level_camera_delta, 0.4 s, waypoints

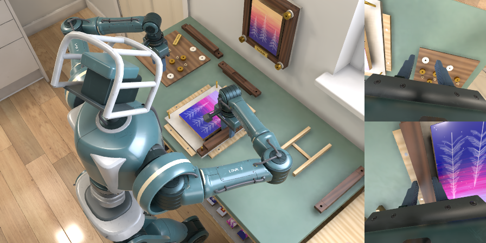R 85 1221 837, -1 100 0, -60 -1 80, 33. L -174 1134 1113, 0 100 -1, -61 1 79, 49. Base. Camera 1261, -6 81 59, 100 7 0

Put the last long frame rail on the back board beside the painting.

R500494500 L500500504500496500495 B500500500
